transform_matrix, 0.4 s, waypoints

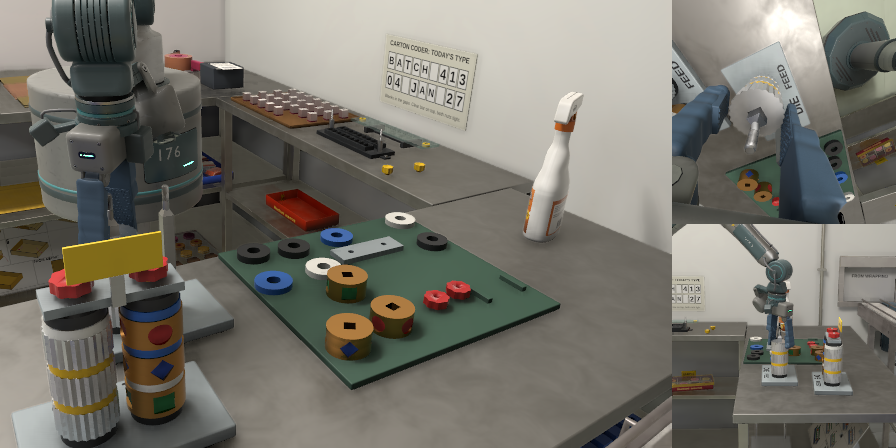R 489 -390 140, -5 8 -100, -47 88 10, 64. Camera 1083 -844 477, -48 78 -41, 83 55 7
matrix: -0.880 -0.472 -0.049 0.489 -0.475 0.876 0.084 -0.390 0.003 0.097 -0.995 0.140; gripper: 0.064

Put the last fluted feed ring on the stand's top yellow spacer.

matrix: -0.881 -0.471 -0.046 0.487 -0.473 0.877 0.085 -0.388 0.001 0.097 -0.995 0.142
